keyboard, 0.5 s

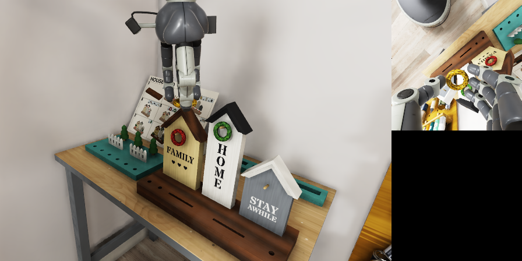R -14 128 509, 9 99 5, -14 -4 99, 47, tips 0 -34 175, 30 29 177, 0 36 178, -30 29 177. Base. Camera 492, 3 38 93, 100 -8 0

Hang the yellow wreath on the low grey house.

> d45 f44 s19 i7 q12 l14 x15
